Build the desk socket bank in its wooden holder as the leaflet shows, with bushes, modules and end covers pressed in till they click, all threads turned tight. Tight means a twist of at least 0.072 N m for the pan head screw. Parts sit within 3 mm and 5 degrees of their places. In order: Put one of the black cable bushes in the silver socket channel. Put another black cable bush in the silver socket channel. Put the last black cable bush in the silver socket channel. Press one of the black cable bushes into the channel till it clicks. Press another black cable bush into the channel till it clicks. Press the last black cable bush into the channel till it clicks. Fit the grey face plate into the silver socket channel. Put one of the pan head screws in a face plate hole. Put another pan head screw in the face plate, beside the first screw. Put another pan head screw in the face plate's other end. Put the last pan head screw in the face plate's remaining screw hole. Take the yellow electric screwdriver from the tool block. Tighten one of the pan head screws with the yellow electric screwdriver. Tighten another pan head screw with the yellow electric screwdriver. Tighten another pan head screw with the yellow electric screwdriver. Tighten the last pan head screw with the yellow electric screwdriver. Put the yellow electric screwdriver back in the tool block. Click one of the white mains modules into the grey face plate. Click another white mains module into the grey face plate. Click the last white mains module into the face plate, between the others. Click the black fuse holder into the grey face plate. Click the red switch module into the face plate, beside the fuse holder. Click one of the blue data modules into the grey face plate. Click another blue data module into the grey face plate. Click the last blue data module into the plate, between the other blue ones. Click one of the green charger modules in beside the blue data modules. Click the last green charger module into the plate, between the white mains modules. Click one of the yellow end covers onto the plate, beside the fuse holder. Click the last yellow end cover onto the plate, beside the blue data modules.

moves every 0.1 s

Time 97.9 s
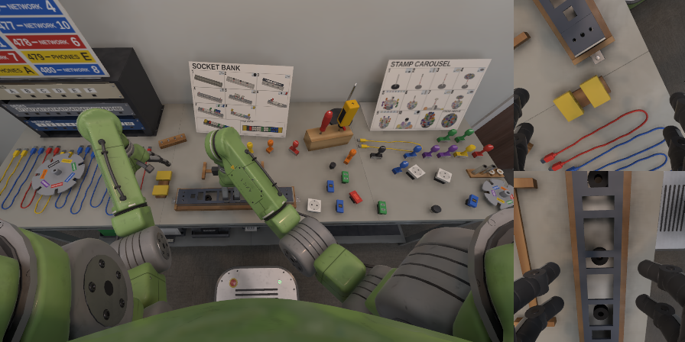C561 R483672330500600500502500400072t518456647i518544646m482544646r482456646e531624272 L413658333500600500448500414126t518573647i518427647m482426647r482573647e444618266

L500496499t500495500i500502500m500503500r500498500
L497484499500497500500t500487500i500508500m500508500r500492500
L493473499500491500500t500488500i500511500m500512500r500488500
L482482500500479500500t500491499i500510499m500511499r500489499
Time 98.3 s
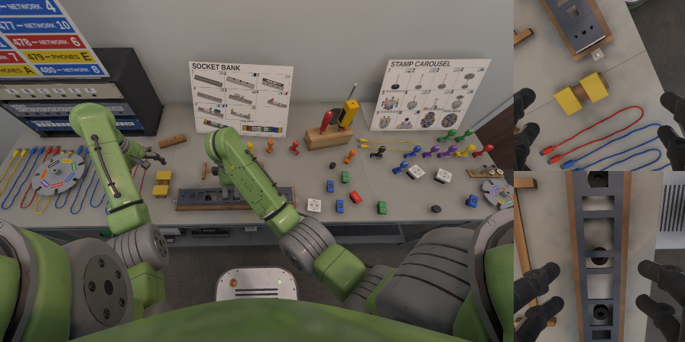C561 R483672330500600500502500400072t518456647i518544646m482544646r482456646e531624271 L412652333500600500453500412112t518562647i518435647m482435647r482565647e443614267

L471499501500468500500t500494500i500510500m500511500r500490500
Re500501501 L466512502500463500500t500496500i500511500m500511500r500489500e486496508
L465515502500462501500t500496500i500511500m500512500r500488500
L466516501501461501500t500495500i500511500m500511500r500489500
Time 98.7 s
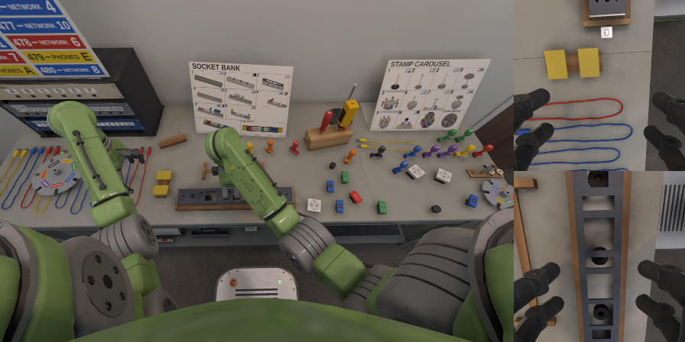C561 R483672330500600500502500400072t518456647i518544646m482544646r482456646e532624272 L399655334501600499500499400092t518556647i518448647m482449647r482551647e438611271

L466516501501461501500t500493500i500511496m500512494r500488494
L466515501501461501500t500492500i500511491m500512489r500488489
L466515501500461501500t500491499i500512486m500512485r500488485
L466516501501461501500t500491495i500512488m500511490r500489490
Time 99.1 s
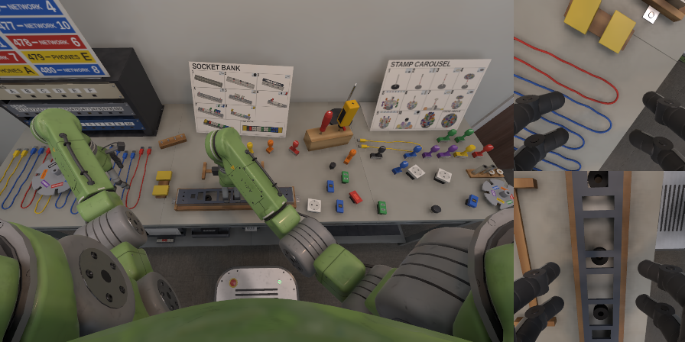C561 R483672330500600500502500400072t518456647i518544646m482544646r482456646e532624272 L384662335501600499554499416067t518546646i518463638m482466636r482535636e430610275

L466516502501462502500t500491491i500511492m500510494r500490494
L466516502501461502500t500491488i500510497m500510498r500490498e480501511
L467515501500461501500t500489489i500510499m500506499r500494499
L468515501501463501500t500491493i500505500m500505500r500495500
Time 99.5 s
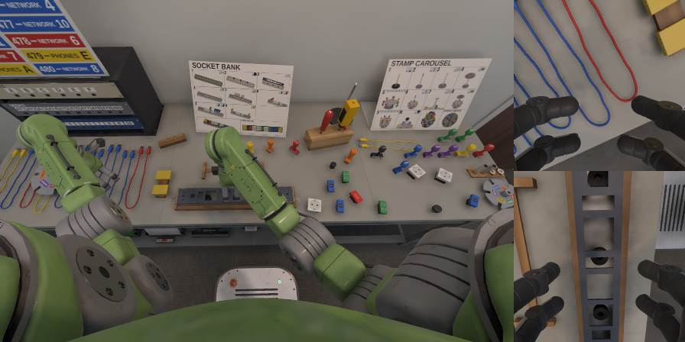C561 R483671330500600500502500400072t518456647i518544646m482544646r482456646e532624271 L370668335501600499590499457040t518532634i518477631m482477630r482523630e422608279

Re500491500 L471512502501467501500t500492497i500505500m500505500r500495500e489499505
Re500493500 L482508500501479501500t500493499e488498506
Lt500494500
L500500499500499501500t500496500
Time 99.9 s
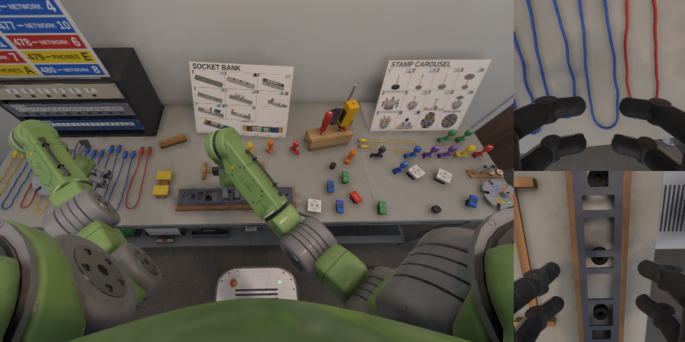C561 R483672330500600500502500400072t518456647i518544646m482544646r482456646e532623271 L362673336501600500599499487026t518523631i518481630m482481630r482519630e417607281

Lt500496500i500501500
Lt500499499i500504499m500504499r500496499
Lt500498500i500501500m500500501r500499500
L501499499t500496499i500506498m500506498r500494498 B498503496
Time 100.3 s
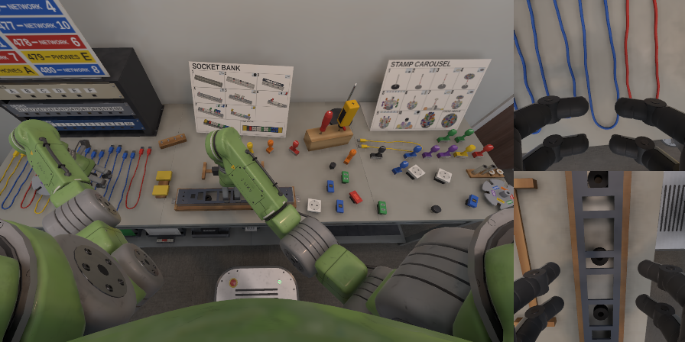C561 R483672330500600500502500400072t518456647i518544646m482544646r482456646e532623271 L362673336500600500599500487020t518520630i518484630m482483630r482516630e416608282

Lt500498500i500498500m500499500r500502500 B494509489
Li500498501r500502501 B490516480
B486523472
Lm500498501 B483529464
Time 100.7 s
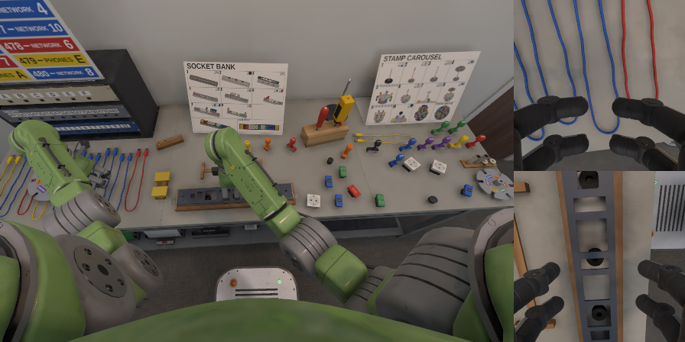C561 R482672329500600500502500400072t518456647i518544646m482544646r482456646e531623270 L361673336500600500599500487019t518518630i518483631m482483630r482517630e415608281

B479535457
B476541450
B473547444
B471551438
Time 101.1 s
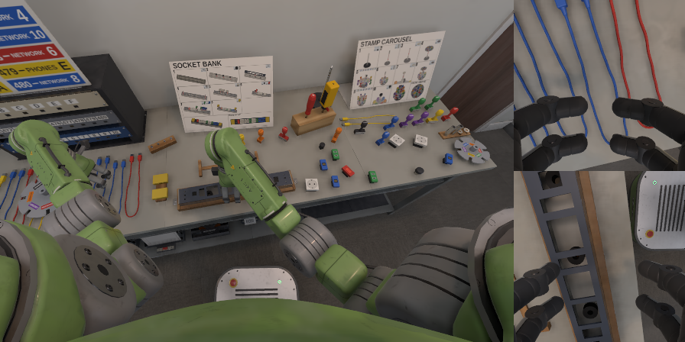C561 R483672330500600500502500400072t518456647i518544646m482544646r482456646e531623271 L361673336500600500599500487019t518518630i518482631m482482631r482518631e416608281

B470555434
B468559429
B466562425
B465563423
